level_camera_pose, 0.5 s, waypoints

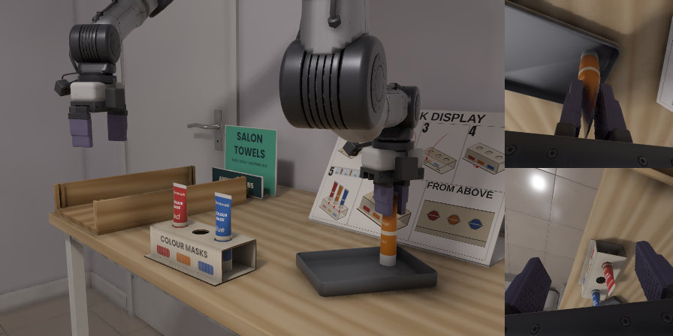R -289 100 920, 0 100 0, 34 0 94, 94. L 240 212 824, 0 100 0, 93 0 36, 17. Base. Camera 322, 0 17 99, 100 0 0
R428525480500600500534500594094 L560553456500600500593500536017 B500500500

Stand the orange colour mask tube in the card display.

L555537457500600500592500539014
